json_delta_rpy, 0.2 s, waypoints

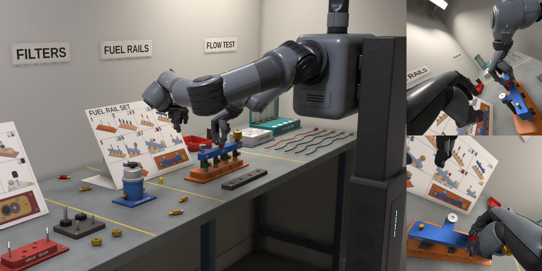R 487 8 124, 0 1 -100, 95 -32 -1, 11, tips 17 32 123, 24 57 123, 6 62 125, -14 43 56. L 550 162 206, 16 -43 -89, -30 84 -46, 33, tips 17 -22 123, 26 -71 125, 6 -71 125, -13 -40 67. Base. Camera -580 1488 544, 60 -77 -21, -79 -61 0

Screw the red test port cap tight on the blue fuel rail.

{"right": {"position": {"x": -2.7, "y": -2.4, "z": 0.6}, "rotation": {"roll": -0.7, "pitch": 0.0, "yaw": -10.0}, "grip": 0.00, "thumb": {"thumb_x": -0.7, "thumb_y": 0.8, "thumb_z": 0.1}, "index": {"index_x": 0.0, "index_y": -0.7, "index_z": -0.3}, "middle": {"middle_x": 0.0, "middle_y": -0.5, "middle_z": 0.0}, "ring": {"ring_x": 0.1, "ring_y": 0.0, "ring_z": -0.1}}, "left": {"position": {"x": -0.6, "y": -1.1, "z": 0.4}, "grip": 0.35, "thumb": {"thumb_x": 0.7, "thumb_y": 0.5, "thumb_z": 0.8}, "index": {"index_x": 0.2, "index_y": 0.1, "index_z": 0.0}, "middle": {"middle_x": 0.0, "middle_y": -0.5, "middle_z": -0.5}, "ring": {"ring_x": -0.2, "ring_y": 0.0, "ring_z": -0.5}}}
